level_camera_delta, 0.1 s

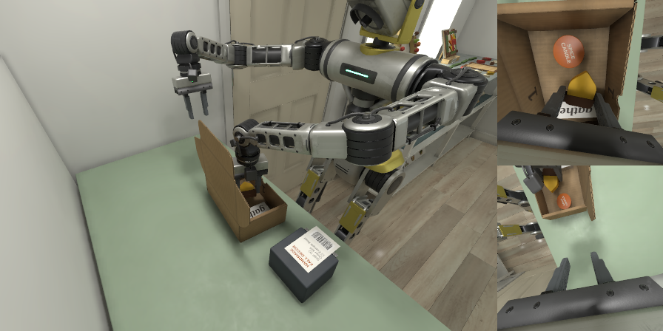R -164 342 731, 9 99 -11, -87 2 -50, 40. L 1 521 550, 1 100 0, 97 -1 25, 53. Base. Camera 580, 0 61 79, 100 -1 0

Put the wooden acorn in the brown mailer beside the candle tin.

R500500500 L501532499500500500490 B500500500
